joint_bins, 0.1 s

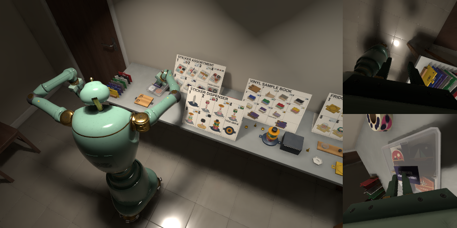R joints 94 40 -92 63 -80 60 -154, 682 -223 61, 33 54 -78, -39 -67 -63, 12. L joints 126 71 -99 121 147 -123 -11, 406 328 192, 1 2 -100, 97 -25 1, 44. Torso joints 269. Base. Camera -745 -606 1455, 61 13 -78, 11 -99 -7

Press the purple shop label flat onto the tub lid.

126 127 128 127 128 127 127 29 128 128 128 128 128 128 128 102 128 128 128 128
